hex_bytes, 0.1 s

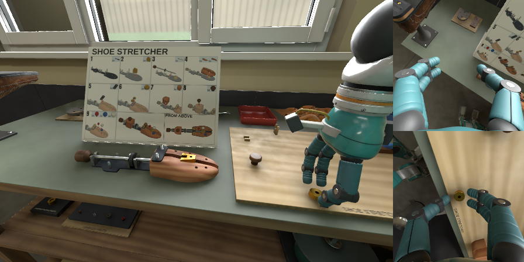R 221 215 194, 0 100 -1, 31 1 95, 32, tips 0 -25 145, 12 24 147, -12 24 146. L -395 -7 264, -23 79 58, 93 0 37, 69, tips 0 44 145, 12 -43 147, -12 -43 147. Base. Head -7 28. Camera 252, 0 46 89, 100 0 0

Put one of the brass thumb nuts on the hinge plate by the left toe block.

7F9804823800800800BF1800800800800800800800800800800800800800800800728800800800800800800800800800800800800800800
